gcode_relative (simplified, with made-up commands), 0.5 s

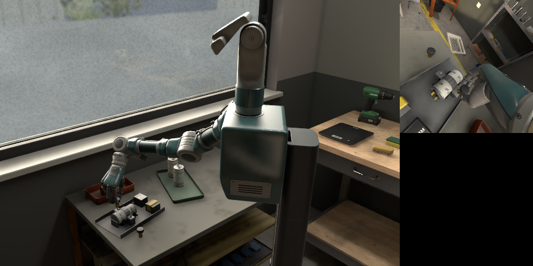R 575 -329 910, 0 -1 -100, 20 98 -1, 20, tips 15 29 124, 24 63 125, 6 65 125, -10 42 56, -22 42 51. Base. Camera 31 973 1800, 14 -91 -39, -99 -16 1

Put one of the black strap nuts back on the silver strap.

G91 G1 X-0.4 Y0.3 Z-12.0 A0.0 B0.0 C0.0 S5.0
M100 (thumb) 1.0 -0.5 0.6
M100 (middle) -0.8 -1.1 -1.1
